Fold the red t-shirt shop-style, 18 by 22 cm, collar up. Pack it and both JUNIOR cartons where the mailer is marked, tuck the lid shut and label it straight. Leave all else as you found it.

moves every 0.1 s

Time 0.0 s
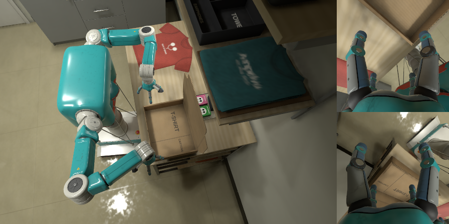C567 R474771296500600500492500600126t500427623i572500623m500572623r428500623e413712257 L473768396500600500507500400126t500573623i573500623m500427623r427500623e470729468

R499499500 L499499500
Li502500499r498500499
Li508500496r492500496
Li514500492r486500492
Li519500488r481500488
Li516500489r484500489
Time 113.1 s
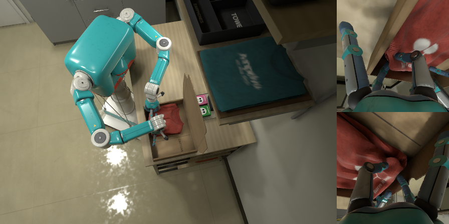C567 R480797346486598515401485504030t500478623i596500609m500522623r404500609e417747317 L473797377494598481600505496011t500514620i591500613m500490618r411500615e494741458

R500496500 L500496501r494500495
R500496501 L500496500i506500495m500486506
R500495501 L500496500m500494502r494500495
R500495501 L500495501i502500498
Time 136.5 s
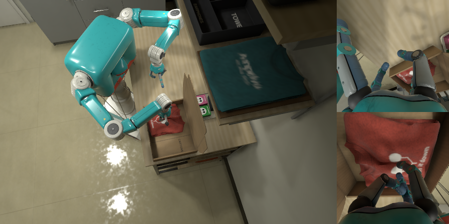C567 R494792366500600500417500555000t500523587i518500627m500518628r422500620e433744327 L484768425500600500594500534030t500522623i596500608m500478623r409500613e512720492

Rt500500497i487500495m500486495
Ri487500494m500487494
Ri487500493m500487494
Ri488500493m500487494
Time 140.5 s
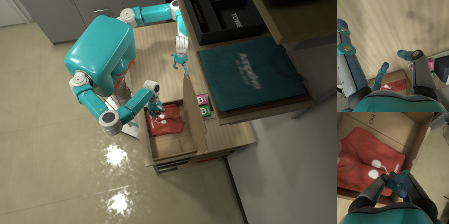C567 R483780360509587452402515509000t500524581i485500596m500499610r403500607e433721329 L519771445500600500585500552030t500522623i596500608m500478623r409500613e516724518

R492497505489493502500e509482514 L527501497500494500500
R493499505489493502500e510483516 L527501494500494499500
R495503505490494502500e510489514 L528501492500494499500
R497507504492495502500e510494513 L527501490500495500500
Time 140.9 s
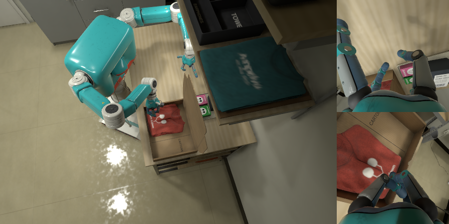C567 R481781361513578439401512495000t500524581i485500596m500499610r403500607e437714336 L533772442500600500580500561030t500522623i596500608m500478623r409500613e516726514

R498517502e510499512 L524501489500495500500
R499526502 L520501490500496499500
R499524501 L516500491500497499500
R498518501 L512500492500497500500
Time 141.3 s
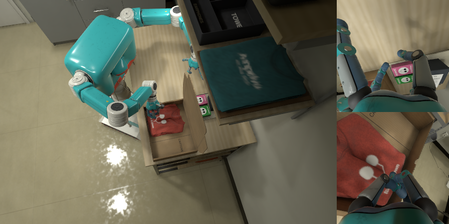C567 R480791362513577437401511494000t500524581i485500596m500499610r403500607e441717339 L542773438500600500576500565030t500522623i596500608m500478623r409500613e516726506

R499511500 L508499495
R499506500 L504498497500499499500
R499502500
hold
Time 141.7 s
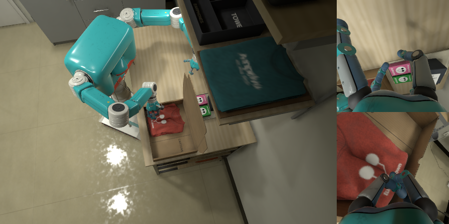C567 R480793362513577438401512494000t500524581i485500595m500499610r403500607e441719339 L544773436500600500575500566030t500522623i596500608m500478623r409500613e516726503

hold
hold
R499499500
R499497500
R499495500499499501500
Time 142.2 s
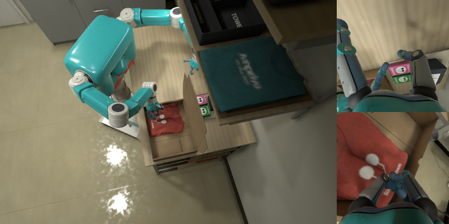C567 R480793362513577438401511494000t500524581i485500595m500499610r403500607e441719339 L544773436500600500575500566030t500522623i596500608m500478623r409500613e516726503

R499492500i496500492
R499489501500499501500i496500492
R499487501
R498486500500499501500
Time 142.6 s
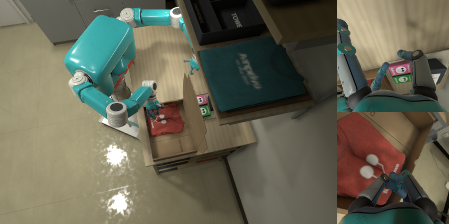C567 R480789362513578438401510492000t500524581i485500595m500499610r403500607e440717338 L544773436500600500575500566030t500522623i596500608m500478623r409500613e516726504

R498485500501498501500
R499487500501498502500m500491491
R498490500501499502500
R497493500501498502500
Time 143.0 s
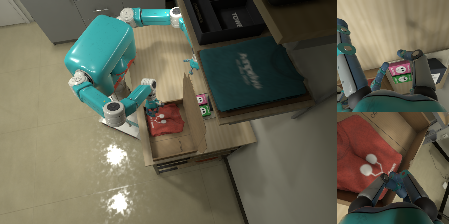C567 R480784362512579440401507490000t500524581i485500595m500499610r403500607e438713337 L544773436500600500575500566030t500522623i596500608m500478623r409500613e516726504

R496494500501497502500
R495495501501497503500
R495496501501497503500i496500492
R495497501501497502500
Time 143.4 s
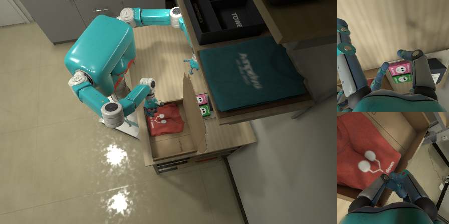C567 R478783362512580442401503485000t500524581i485500595m500499610r403500607e437712336 L544773436500600500575500566030t500522623i596500608m500478623r409500613e516726504

R494499501501497502500i496500492
R494503501501497502500
R495509502501498502500
R497512501501498502500i496500492 L500499500
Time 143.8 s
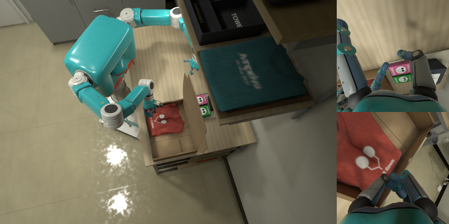C567 R476786363511582443402501481000t500524581i485500595m500499610r403500607e436713335 L544773436500600500575500566030t500522623i596500608m500478623r409500613e516726504

R498513501i496500492
R498513501
R499512501
R499510500r497500498
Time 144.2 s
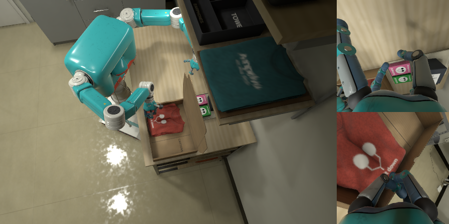C567 R476792363511582444402500481000t500524580i485500595m500499610r403500607e438717335 L544773436500600500575500566030t500522623i596500608m500478623r409500613e516726503

R499508500i496500492r497500497
R499506501i496500492r496500497
R499505501
R499503501r498500498
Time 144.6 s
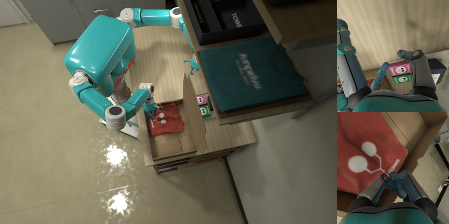C567 R476795362511582444402500481000t500524581i485500595m500499610r401500605e438719335 L544773436500600500575500566030t500522623i596500608m500478623r409500613e516726503

R499501501r500500499
Ri496500492r501500501
Rr502500501
Ri496500492r499500499
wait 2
R500499499i496500492
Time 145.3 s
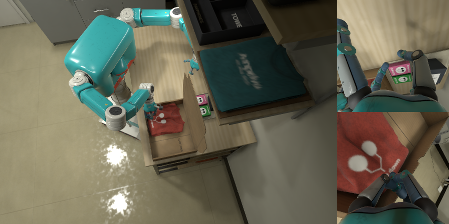C567 R476795363511582444402500480000t500524580i485500595m500499610r403500607e438720335 L544773436500600500575500566030t500522623i596500608m500478623r409500613e516726503

R502499499500501499500
R504499499500502499500i496500492e501499501
R505498500500503498500e502497503
R508498500501504497500
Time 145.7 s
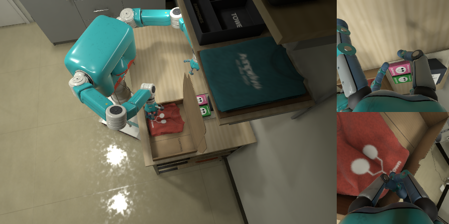C567 R478795362511582444401503484000t500524580i485500595m500499610r403500607e439719336 L544773436500600500575500566030t500522623i596500608m500478623r409500613e516727503

R510499501501504497500i496500492
R512499502500505497500
R514499503500505496500
R514499504501505496500
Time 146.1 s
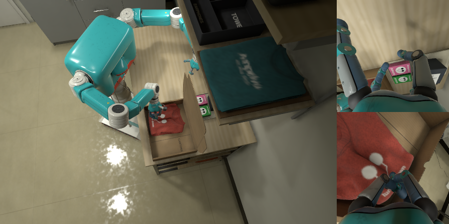C567 R484795363511582444401508491000t500524580i485500594m500499610r403500607e441720338 L544773436500600500575500566030t500522623i596500608m500478623r409500613e516727503

R514500504501506496500
R513500503501506496500
R513499503501505496500
R513499503500505496500
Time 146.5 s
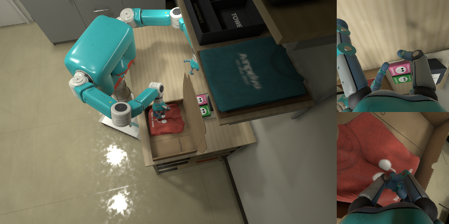C567 R490796364511582444401513500000t500524580i485500595m500499610r403500607e444722341 L544773436500600500575500566030t500522623i596500608m500478623r409500613e516727503

R513499504500506496500
R512499504501505496500
R512499503501505496500
R512500503501505496500
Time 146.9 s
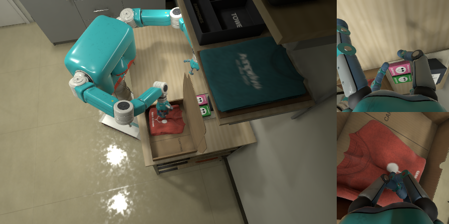C567 R496796366511582444402519508000t500524580i485500595m500499610r403500607e446724344 L544773436500600500575500566030t500522623i596500608m500478623r409500613e516727503

R511500504500505496500
R509500503500504496500
R506499503500503497500
R504499502500502499500
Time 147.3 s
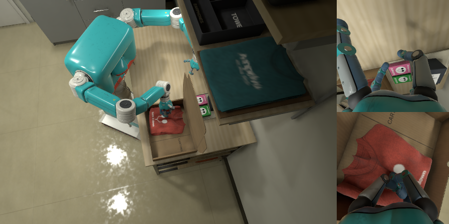C567 R499796367511582444404523514000t500524580i485500595m500499610r403500607e448725346 L544773436500600500575500566030t500522623i596500608m500478623r409500613e516727503

R503499501500502499500
hold
hold
hold
R498496503
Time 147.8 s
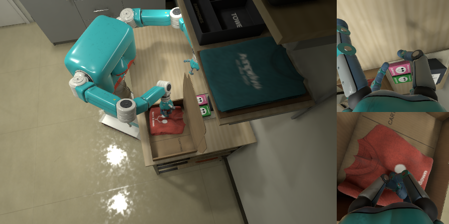C567 R500796367511582444404523515000t500524580i485500595m500499610r403500607e449726347 L544773436500600500575500566030t500522623i596500608m500478623r409500613e516727503

R498493505
R499487505
R499480503
R499471501
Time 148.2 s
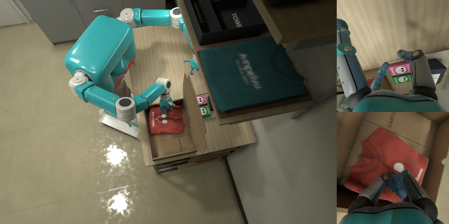C567 R500791369511582444404524515000t500524580i485500594m500499610r403500607e448723348 L544773436500600500575500566030t500522623i596500608m500478623r409500613e516727503

R498464500501500500500m500491491
R490460496505503499500
R481461494510506498500
R474468491512509498500
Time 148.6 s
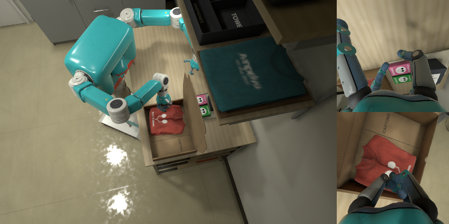C567 R494774367510587452406524523000t500524580i485500594m500499609r403500607e442714342 L544773436500600500575500566030t500522623i596500608m500478623r409500613e516727503

R470476489511510499500
R470483488510512499500
R471488488510513499500
R472490489509513499500e473494479
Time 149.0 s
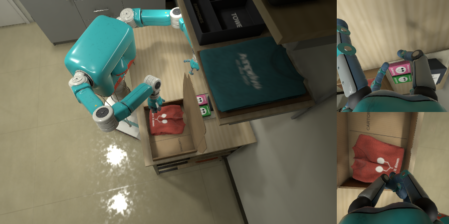C567 R482768362505593464412521543000t500524580i485500595m500499609r403500607e430710331 L544773436500600500575500566030t500522623i596500608m500478623r409500613e516727503

R472491489509513499500e472494481
R473492488509514499500
R473493487509514499500
R473493487509513499500
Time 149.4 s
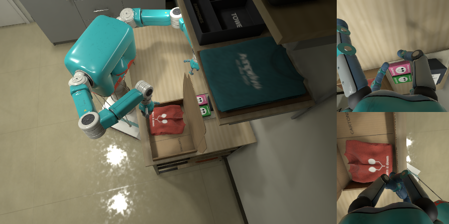C567 R470765357500597477423515562000t500524580i485500595m500499609r403500607e417709322 L544773436500600500575500566030t500522623i596500608m500478623r409500613e516727503

R472494488509513499500
R472494487509513499500
R474495486509513499500
R476496487509512499500
